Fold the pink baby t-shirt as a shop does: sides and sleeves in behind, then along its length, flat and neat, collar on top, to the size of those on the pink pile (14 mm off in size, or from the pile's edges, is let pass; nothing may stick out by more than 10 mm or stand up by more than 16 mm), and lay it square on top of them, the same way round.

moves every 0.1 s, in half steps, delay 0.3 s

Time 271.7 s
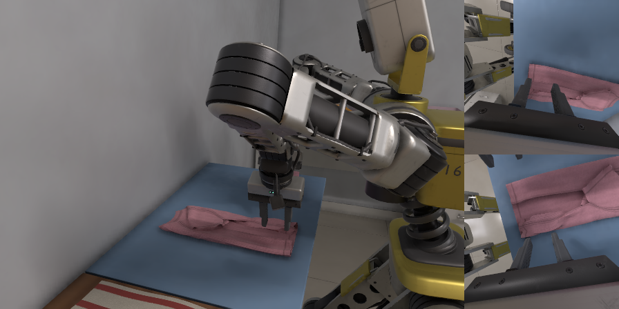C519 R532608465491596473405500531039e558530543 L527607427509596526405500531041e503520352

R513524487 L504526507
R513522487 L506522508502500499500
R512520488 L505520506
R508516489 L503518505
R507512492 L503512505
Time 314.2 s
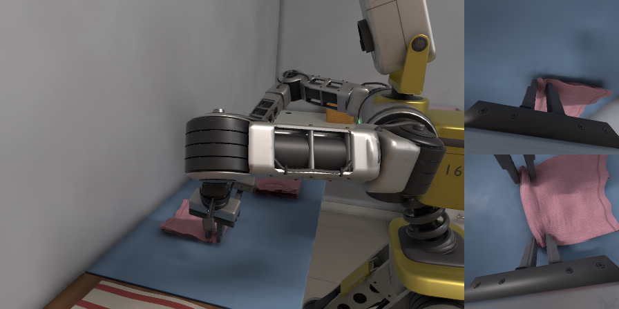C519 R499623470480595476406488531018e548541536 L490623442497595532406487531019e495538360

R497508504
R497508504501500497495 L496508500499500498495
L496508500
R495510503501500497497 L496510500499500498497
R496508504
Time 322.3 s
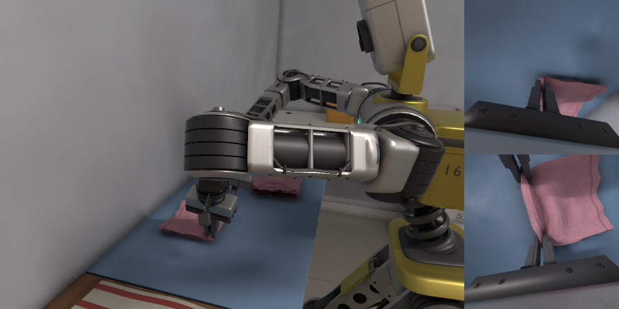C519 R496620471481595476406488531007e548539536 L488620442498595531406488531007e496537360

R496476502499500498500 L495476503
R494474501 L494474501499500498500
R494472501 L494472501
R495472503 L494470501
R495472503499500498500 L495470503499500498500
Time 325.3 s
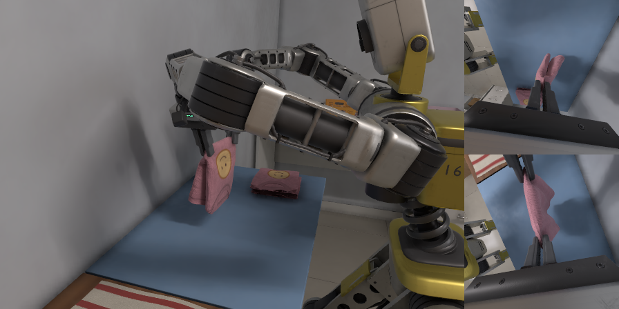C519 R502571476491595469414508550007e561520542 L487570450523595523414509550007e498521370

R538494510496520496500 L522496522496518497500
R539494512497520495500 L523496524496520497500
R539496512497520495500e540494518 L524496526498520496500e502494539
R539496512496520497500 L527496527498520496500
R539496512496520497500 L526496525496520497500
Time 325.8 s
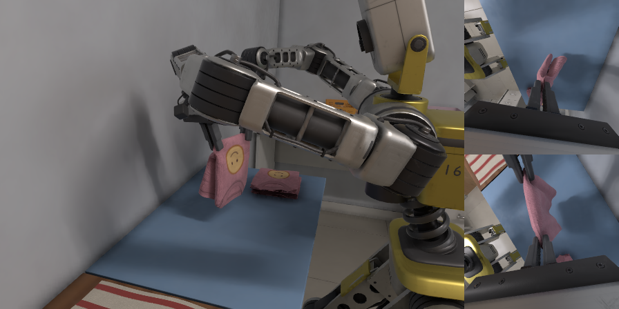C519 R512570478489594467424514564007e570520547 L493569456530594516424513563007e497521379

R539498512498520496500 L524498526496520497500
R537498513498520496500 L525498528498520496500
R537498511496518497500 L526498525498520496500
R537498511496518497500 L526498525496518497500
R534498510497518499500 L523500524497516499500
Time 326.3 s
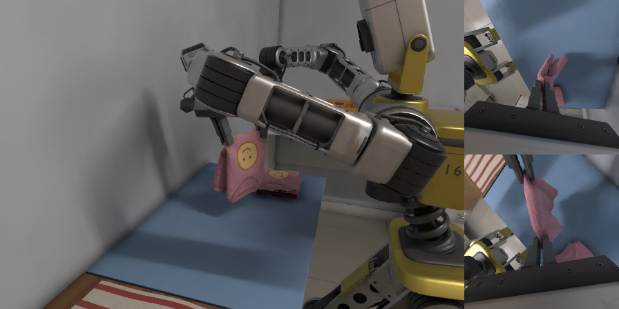C519 R522569482486594467438517576007e581521552 L500568463535593507437518576007e498521390

R531498509499516498500 L522500522499516498500
R528498506499514498500 L520500522499516498500
R525500505499514498500 L519500520497514499500
R521500507497512499500 L517500516497512499500
R519500506497512499500 L514498515499510498500
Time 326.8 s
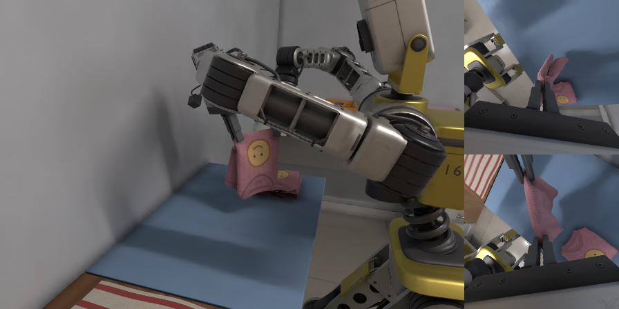C519 R531568484482593468451520585007e591523555 L506567469537593500451520585006e500522400

R516500505499510498500 L511500513499510498500
R513500505499506498500 L510500511
R508500503500504500500 L508500507500504500500
R505500502500504500500 L504500504500504500500
hold
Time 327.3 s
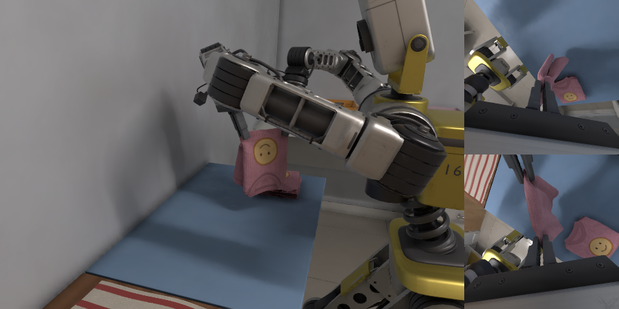C519 R536568486480593469460521589007e596526556 L510567474538592494460522589006e502522406

L500500500
hold
hold
hold
hold
hold
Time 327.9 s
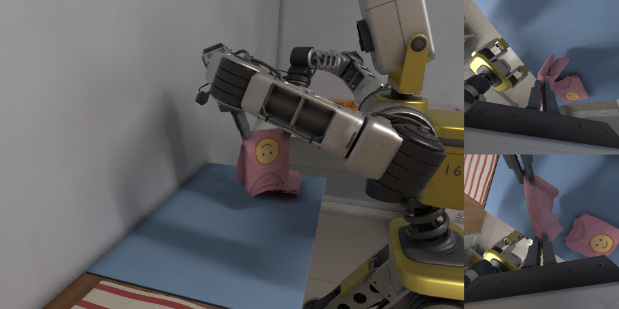C519 R537568486479593469462522590007e597526556 L511567474538592493462522590006e503523407

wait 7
R496500497 L496500497 B499500498
R495500498 L495500498 B498500496
R493498499500498500500 L493500499500498500500 B497500494
R491498500 L492500497 B497500492
R486500498500498500500 L488500495500498500500 B496500490
R483500497500498500500 L484500495500498500500 B495500488
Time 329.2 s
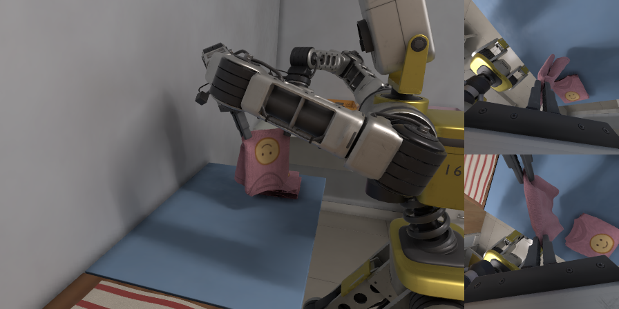C519 R538568486479593469462522590007e598526556 L511567475538592493462522590006e503523408

R482500495498496501500 L481500494500496500500 B494500486
R479500495498496501500e483486493 L480500492500496500500 B493500484
R475500495500496500500 L477500489500494500500 B492500483
R472500494500494500500 L475500486500494500500 B491500482
R470500493500494500500 L472500485500494500500 B491500480
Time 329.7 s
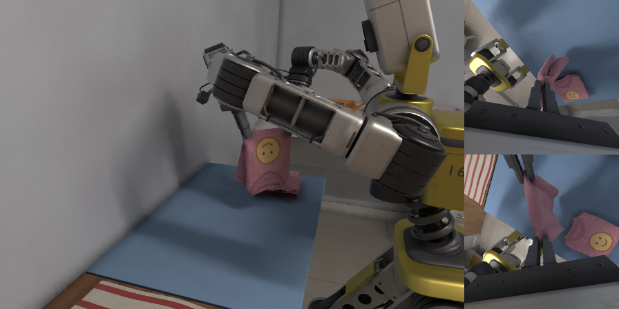C519 R538568487478592468463522590007e603524554 L512567476538592493463522590006e504523410

R470500493500494500500 L472500485500494500500 B491500479
R467500492500492500500 L470500484500492500500 B491501478
R465500488500492500500 L469500482500492500500 B490501477
R463498487501492502500 L466500481500492500500 B490500476
R463498489501492502500 L467500483500492500500 B489500476
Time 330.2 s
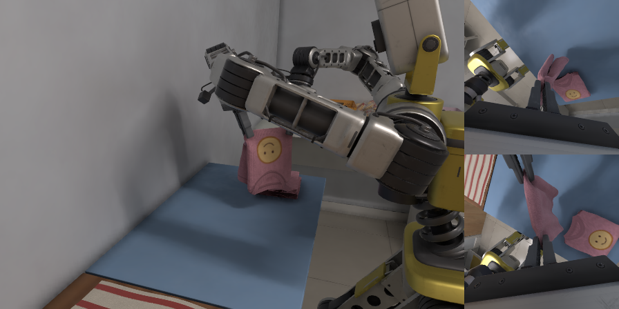C519 R540568488478593469465522591007e608521550 L513567477538592492465522591006e505524411

R462500492500492500500 L464500482500490500500e493494481 B489500476
R461500488500492500500 L465500479500490500500 B489500475
R460500486500490500500 L464498477500492500500 B490500475
R461500488500490500500 L465500479500492500500 B490500476
R461500488500490500500 L463500478500490500500 B490500477
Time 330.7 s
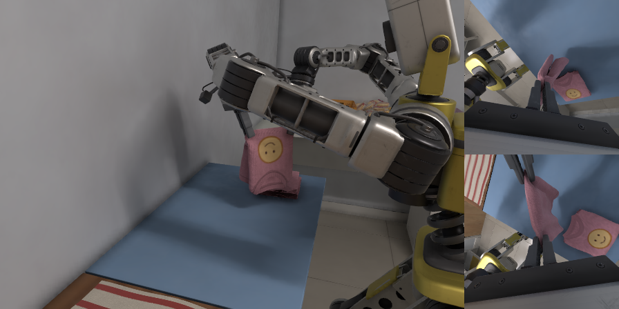C519 R540568489478593470465522591007e613519544 L513567478538592492465522591006e507523412

R460500486500492500500 L464500477498490501500 B489501477
R462500485498492501500 L466500477498490501500 B490501477
R464500486498492501500 L467500478500492500500 B491500478
R465500488500492500500 L468500480500492500500 B491500480
R468500489500492500500e466492486 L471500481500492500500 B491500481
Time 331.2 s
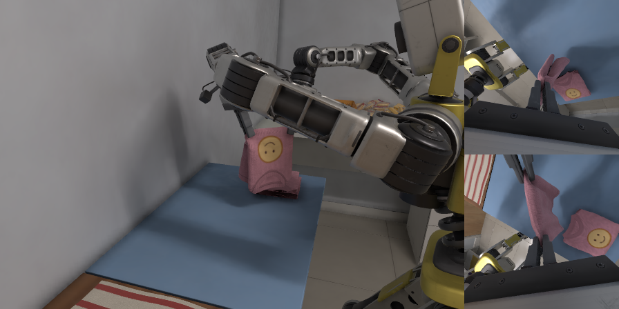C519 R540568489478593469465522591007e617518538 L513567478538592491465523591006e507524413

R469498486501492502500 L473500477500492500500 B492500482
R471500487501492502500 L475500481500494500500 B493500484
R473502491500494500500 L476500483500494500500 B494500486
R475500490500494500500 L478500482500494500500 B495500487
R479498488500494500500 L481500485500494500500 B496500489
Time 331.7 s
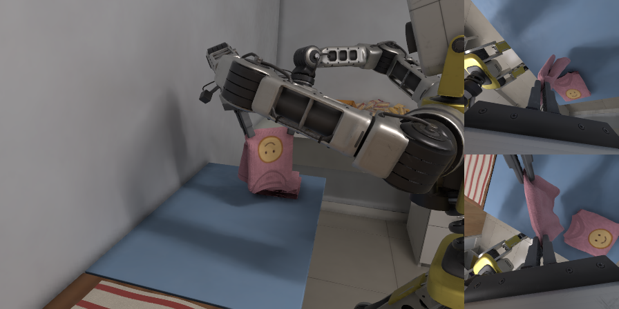C519 R540568488478592469464522591007e619518532 L513567478538592492464523591006e508524412

R482500491 L483500488500494500500 B496500491
R485500492500496500500 L485500487 B497500494
R488500493 L489500487500496500500 B498500496
R492500493500498500500 L493500490 B499500497
R493500495500498500500 L494500492500498500500
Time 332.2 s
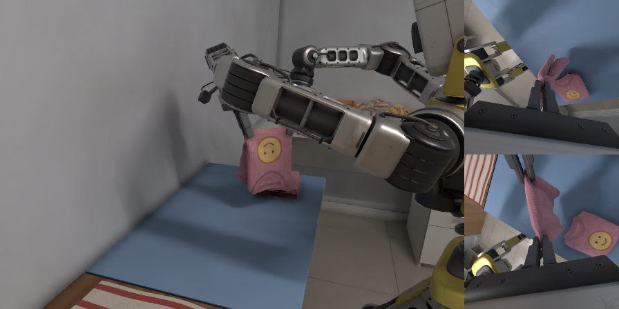C519 R539568488478593469464522591007e619518528 L512567477538592492463523590006e507525411

R493500495500498500500 L494500492500498500500 B500500498
R493500495500498500500 L494500492 B500500497
R495500494500498500500 L496500491500498500500 B500500494
R496500496500498500500 L496498493 B500500492
R495500494500498500500 L496498493500498500500 B500500490
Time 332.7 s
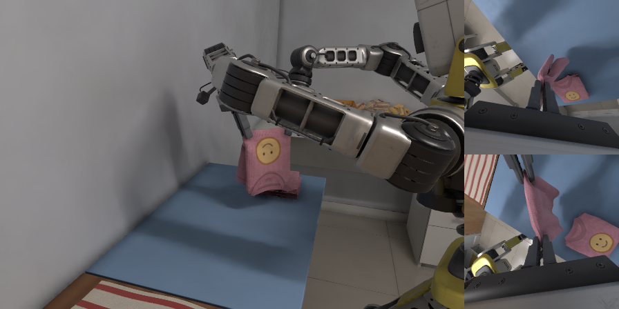C519 R538568486479593469462522590007e618518527 L511567475538592493462523590006e506525409

R494500492500498500500 L495500489500498500500 B500500489
R490500489500496500500 L493500486500496500500 B500500487
R489500487500496500500 L490500485500496500500 B500500485
R488500486500496500500 L489500483500496500500 B500500483
R488500486500496500500 L488500479500494500500 B500500482
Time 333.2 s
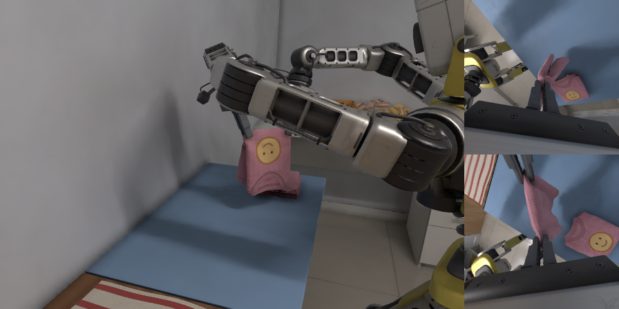C519 R539568487479593469463522590007e619519526 L512567476538592493463522590006e504525410

R485500483500494500500 L488500477500494500500 B500500481
R481500480500492500500 L485500474500494500500 B500500479
R480500478500492500500 L484500472500492500500e491494469 B500500478
R480500478500494500500 L483500470500492500500 B500500477
R480500477500492500500 L484500468500492500500 B500500477
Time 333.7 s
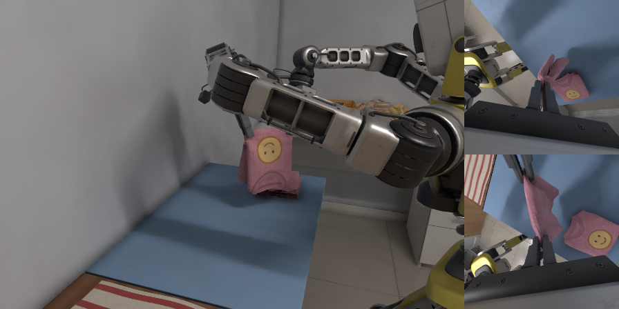C519 R540568488478593469464522591007e622519523 L513567478538592492464522591006e502525411

R479500475500492500500 L481500467500492500500 B500500476
R479498475500492500500 L480500468500492500500 B500500476
R479498475500492500500 L481500467500492500500 B500500476
R476500474500490500500 L481500465500490500500 B500500476
R476502474500490500500 L481500465499490498500 B500500475
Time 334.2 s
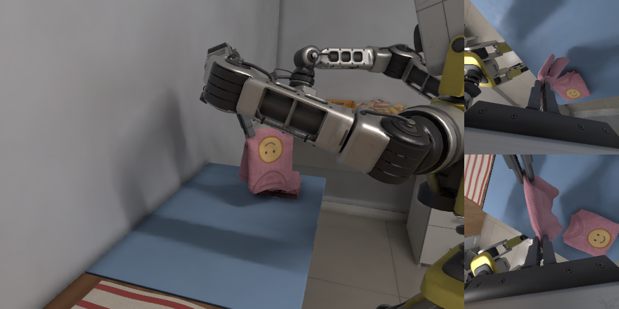C519 R540568489478593470465522591007e624520520 L513567479538592492465522591006e498525412

R476500474498492501500 L481500465499492498500 B500500475
R477500476498492501500 L481498465500492500500 B500500476
R476500474500490500500 L481498465500490500500 B500500477
R476500474502490499500 L481500465498490501500 B500500478
R476500474500492500500 L479502466498492501500 B500500479
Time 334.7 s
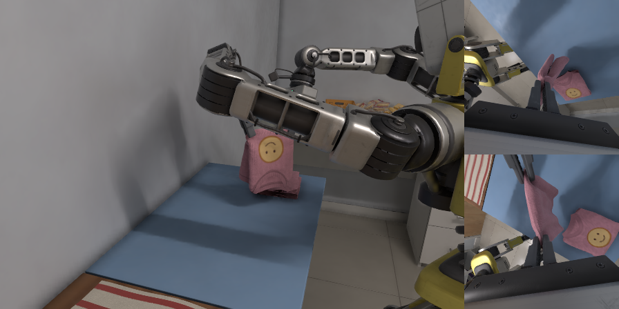C519 R541568490477592469466522591007e625521515 L514567479538592491466522591006e495526412

R479500475500492500500 L480500468500492500500 B500500480
R480500477500492500500 L482500469500492500500 B500500481
R480500478500492500500 L483498470500492500500e496500464 B500500482
R481500480500494500500 L484500472500494500500 B500500483
R484500481501494502500 L486500476500494500500 B500500485
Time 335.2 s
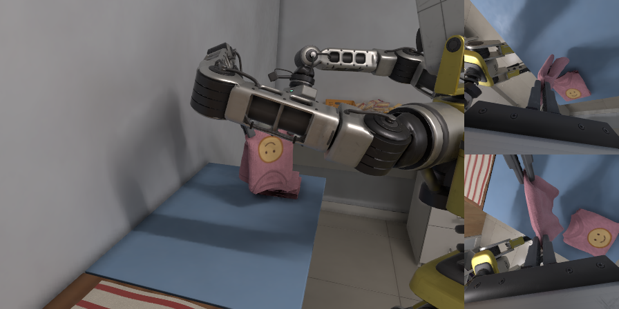C519 R540568489478593469465522591007e624522510 L513567479538592492465522591006e492528412

R484500481500494500500 L488500475500494500500 B500500487
R485500483500494500500 L488500477500494500500 B500500489
R486500485500494500500 L488500479500494500500 B500500491
R488500488 L489500483 B500500493
R490500489500498500500 L491498487500496500500 B500500495
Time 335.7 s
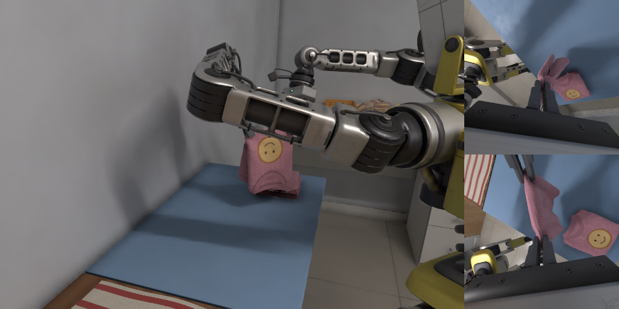C519 R540568489478593469464522591007e624523506 L513567478538592492464522591006e491529411

R494498492500498500500 L495500489 B500500497
R493500490500496500500 L494500487500498500500
R492500488 L495500485500498500500
R496500487500498500500e496492493 L497500486500498500500 B502500500
R501498488 L500500487 B505500499
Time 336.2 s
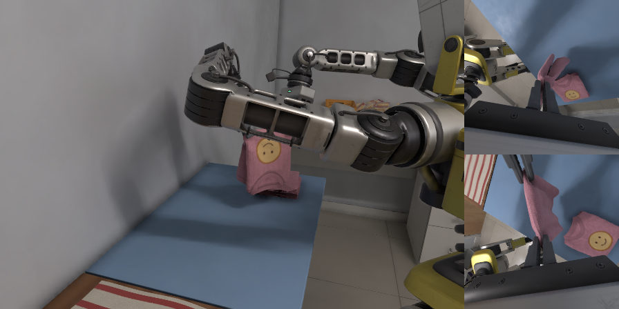C519 R539568487479593469463522590007e622523504 L512567476538592493463522590006e490531409

R505500488 L505500487 B507500499
R506500486 L506500486 B508500499
R506500481 L508500480 B510500499
R507500479 L508500476499498498500 B511500499
R509500478 L508500476 B512500499
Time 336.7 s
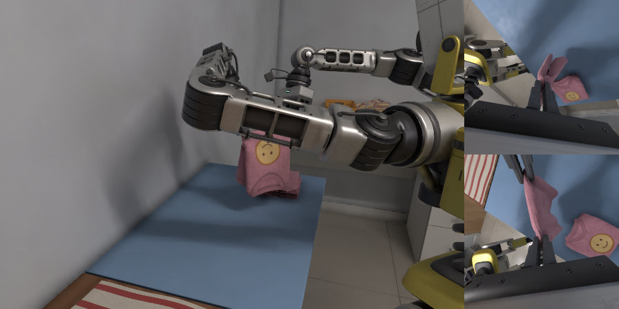C519 R538568486479593469462522590007e621522506 L511567474538592493462522590006e489532408

R512500474 L509500473500500500500 B514500499
R510500471500498500500 L511498472 B515500498
R511500472 L511500472 B515500498
R512500470 L512500470 B516500498
R513498467 L513500467 B516500499
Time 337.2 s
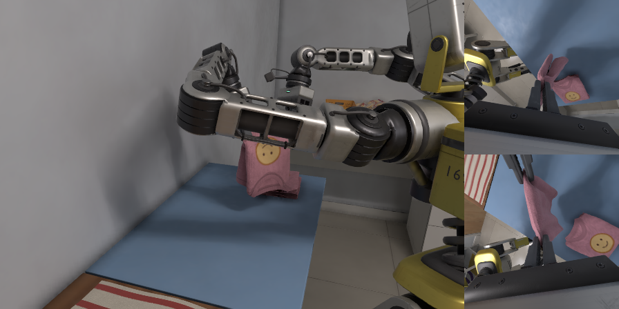C519 R538568486479593469462521590007e621520513 L511567474538592493462522590006e486535408

R511500468 L513500467 B517500499
R511500468 L512500465 B517500498
R513500467 L513500467500498500500 B516500498
R512500470 L512500470 B516500498
R512498470 L512498470 B515500499
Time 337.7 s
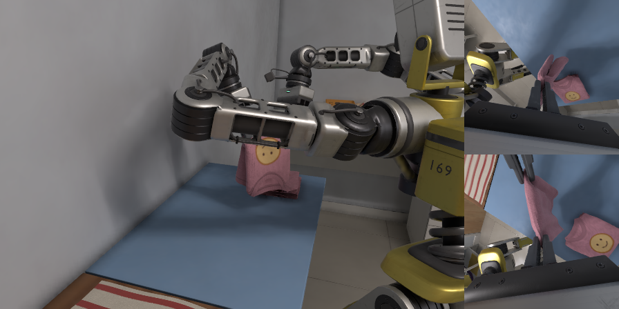C519 R538568486479593469462521590007e619518521 L511567474538592493462522590006e483538410

R511500472500498500500 L510500471 B515500499
R509500473 L509500473 B513500499
R508500476 L508500476 B512500498
R509500478 L507500479 B511500498
R506500481 L506500481 B510500499
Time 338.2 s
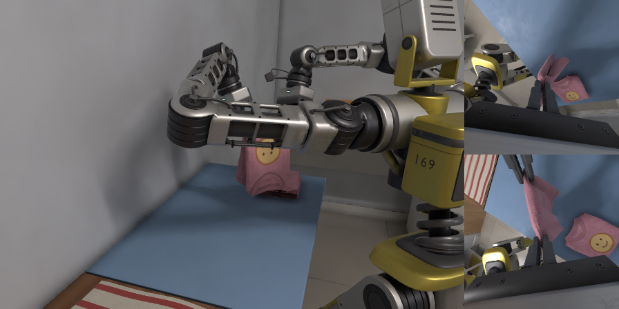C519 R538568486479593469462521590007e617516527 L511567474538592493462522590006e481542411

R505500484 L505500484 B508500500
R505500487 L505498487 B506500500
R503500492 L504498489 B504500499
R502500495 L502500495 B503500499
L501500497500498500500
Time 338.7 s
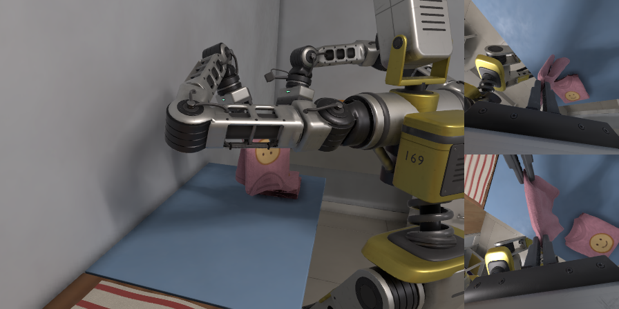C519 R538568486479593469462521590007e616514531 L511567474538592493462522590006e480544412

hold
hold
hold
hold
hold
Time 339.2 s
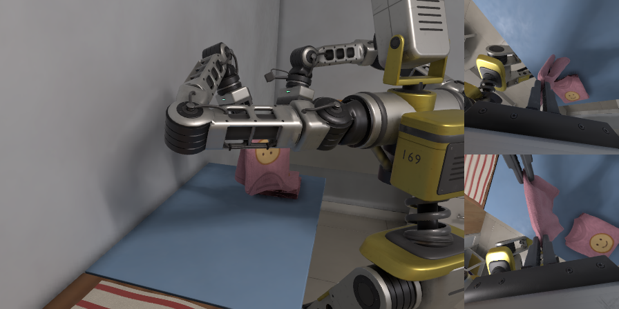C519 R538568486479593469462521590007e616514531 L511567474538592493462522590006e479544412

hold
hold
hold
hold
hold
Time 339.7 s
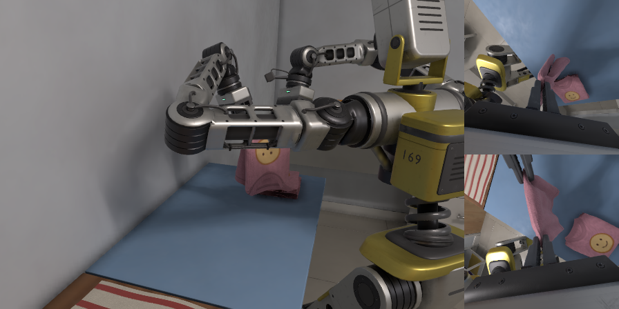C519 R538568486479593469462521590007e616514531 L511567474538592493462522590006e479544412

hold
hold
hold
hold
hold
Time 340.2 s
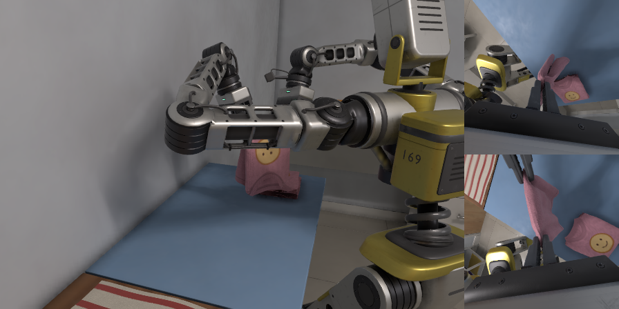C519 R538568486479593469462521590007e616514531 L511567474538592493462522590006e479544413

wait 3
R502500499498502501500 L499500503500502500500
R504502500496504500500 L500500504499506498500
R504502500497508499500 L499500507497508499500
R504500500497512499500 L500500509497510499500
R506500499497514499500 L501500511497514499500
R506502499495514498500 L502502513496516500500
R506502499494516496500 L501502515493516499500
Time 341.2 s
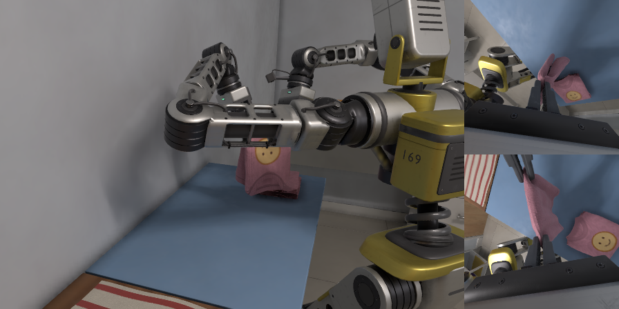C519 R539568486477592468467523591007e617514532 L511567476538592490467524591006e479543415

R506502499494518496500 L502502517493518499500
R506502499495518498500 L503502519493518499500
R507504501493518499500 L504504518493520499500
R507504501492518497500 L504504518493520499500
R507504501490520498500 L505504520491520500500
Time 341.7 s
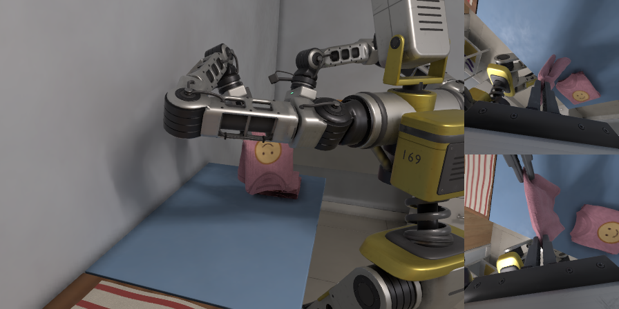C519 R540569485474591467481529594007e620512533 L512568480536591479481529594006e477538424

R507504501490520498500 L505504520491518500500
R507506501490518498500 L506506521491518500500
R507506501490518498500 L505506520491518500500
R508506503491518500500 L505506520491518500500
R506506504491516500500 L508506521489516501500
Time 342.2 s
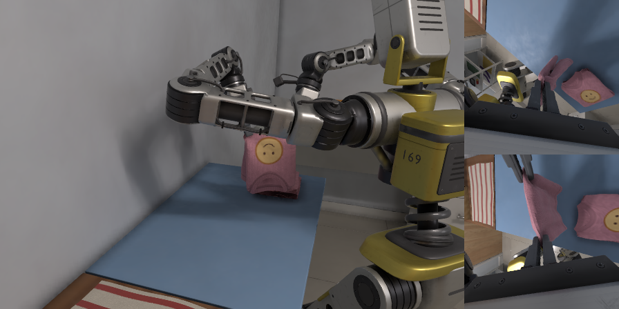C519 R542570486470588465498537593006e624512535 L513569485532588466498537593006e477535436

R505506502489514501500 L507506519489516501500
R505508502489514501500 L507508519490514503500e509484540
R506508504489512501500 L506508517492514502500e510484538
R504506504491512500500 L507506514492512502500e511484535
R504506503491510500500 L504508513492510502500e511486530
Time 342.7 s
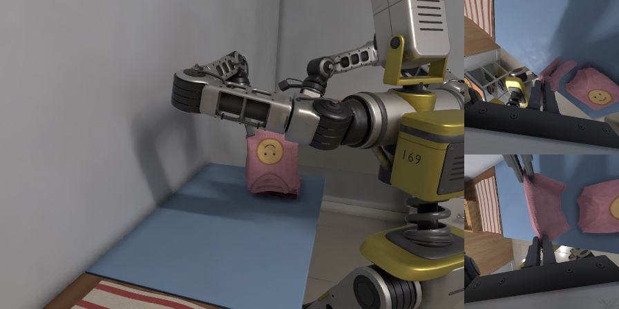C519 R544572486464585461511545589006e628513537 L515571490525585453511545588006e479532448

R504506503492510502500 L504506513494508501500e511484528
R504506503494508501500 L505504511494508501500e510488524
R502504504496506500500 L504504509496506500500e509490522
R501504502 L503504505496504502500e506490513
R501502502498502501500 L502502504498502501500e506488508
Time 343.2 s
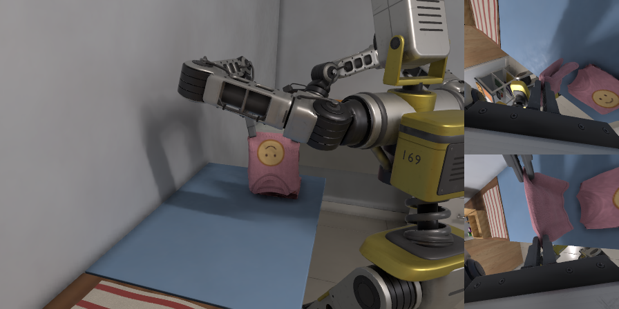C519 R545574487460582459519552584006e631514539 L516572494519582446519551584006e481528456

hold
hold
hold
R500500500
hold
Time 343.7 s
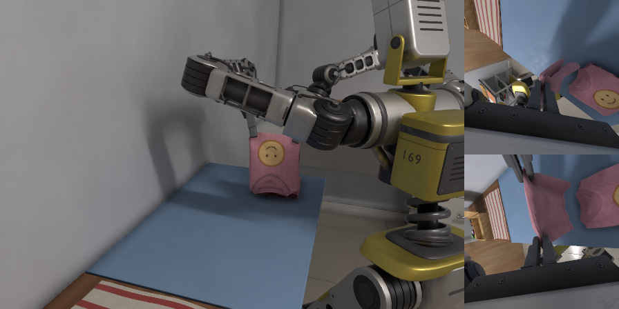C519 R545574488459581458520553583006e632514540 L517573495518581444520553582006e483526458

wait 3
R500506496 L498506496
R498510492 L496510493e499496494
R497512490 L497514490e501490493
R498514492 L498512492e501492493
R499516494 L499514494e499498494
R499516494 L497516495
R500516496 L497516495
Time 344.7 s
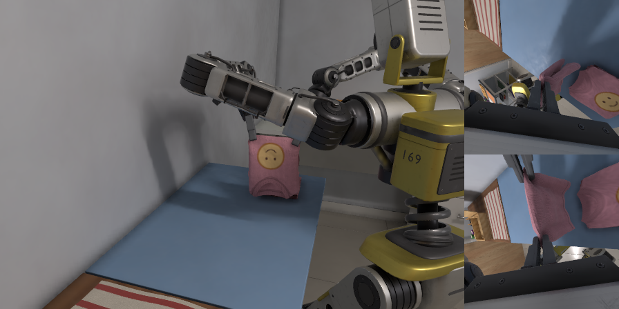C519 R545577486459581458520553583006e630515539 L516576493518581444520553582006e482525456

R498516496 L498516496
R499516498 L501516497
R500518500 L502518499
R501520502 L501518502
R502520504 L500520504
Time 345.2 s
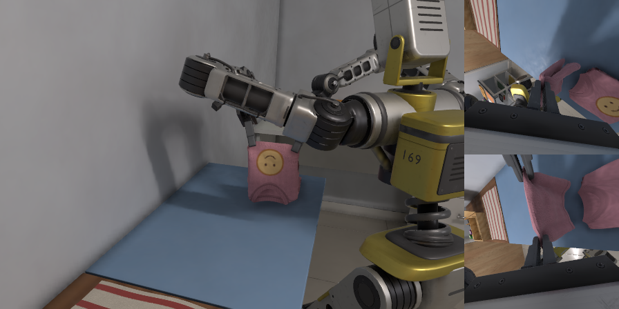C519 R544581485459581458520553583006e629516539 L516580492518581444520553582006e482526456

R502520508 L501522511
R504520513 L503520514
R503516516 L504516518
R504510518 L504510518
R505506520 L505506520
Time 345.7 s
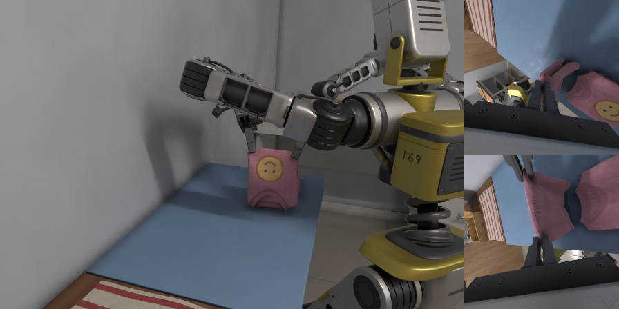C519 R545586486459581458520553582006e628518540 L516585494518581444520553582006e482528458

R506504521 L506504521
R505502524 L505502524
R506502526 L506500526
R506500526 L506502526
R507500528 L506502526
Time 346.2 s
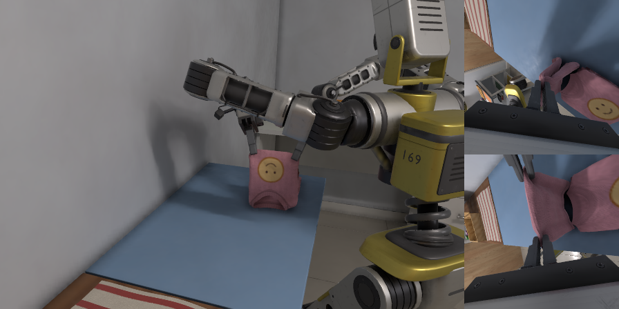C519 R546588492459581458520553583006e632521543 L518587499518581444520553582006e484529464

R505502529 L507502528
R506504526 L507502528
R506502526 L506502526
R506502526 L506502526
R507502528 L505504529e517496525
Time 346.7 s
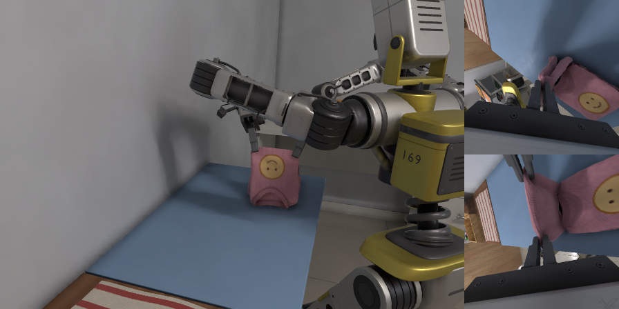C519 R548589499459581458520553582006e636524545 L520587506518581444520553582006e487529470

R507504528 L505504529
R506504526 L507504528
R506504526 L506506526
R504506527 L506506526
R506508526 L506506526
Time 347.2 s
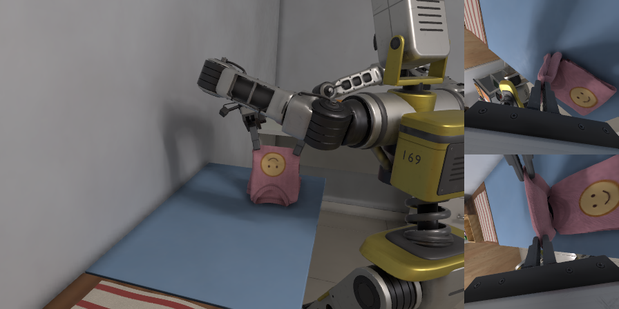C519 R550589506459581458520553582006e640527547 L521588514518581444520553582006e491529477

R505508524 L505508524
R505510524 L505512524
R506512521 L505514524
R506516521 L506516521
R504516522 L506516521
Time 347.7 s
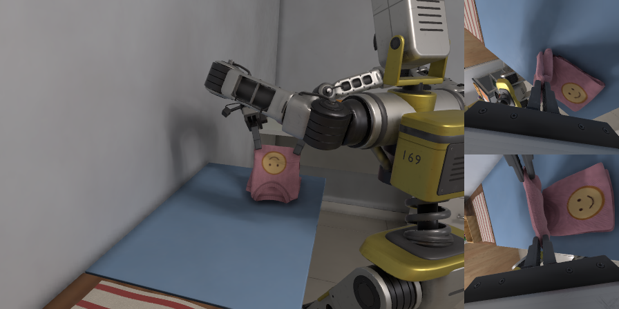C519 R551591513458581458520553582006e643530548 L523591520518581444520553582006e495531483

R504516522 L504518522
R505518520 L503518521
R505518520 L504518518
R504518518 L505518520
R504518518 L505518520
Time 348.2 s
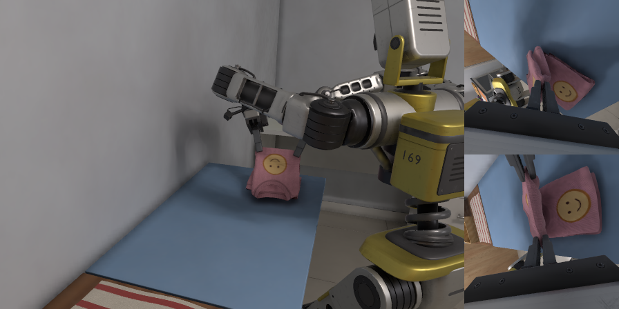C519 R553596519459581458520553582006e645534549 L524595526518581444520553582006e500535488

R504518518 L504518518502500499500
R504516518502500499500 L503518516
R503516516 L503518516
R503518514 L503518516503500501500
R503518514502502499500e500500500 L503518514
